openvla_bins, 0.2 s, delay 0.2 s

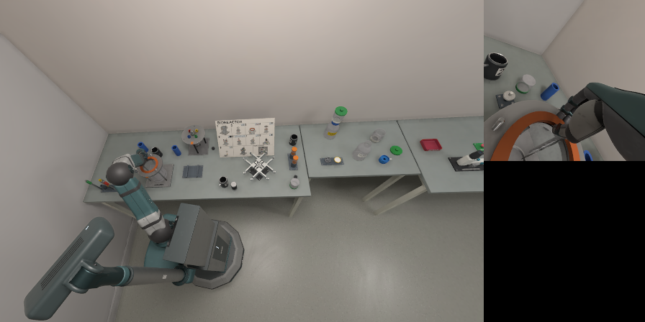R -662 -19 1424, 2 34 94, -49 -81 31, 9, tips 15 34 124, 21 58 126, 4 58 125. Base. Camera 1380, -7 -48 -87

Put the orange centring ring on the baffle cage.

128 128 128 128 128 128 56 128 124 128 128 133 128 128 132 128 128 128 128
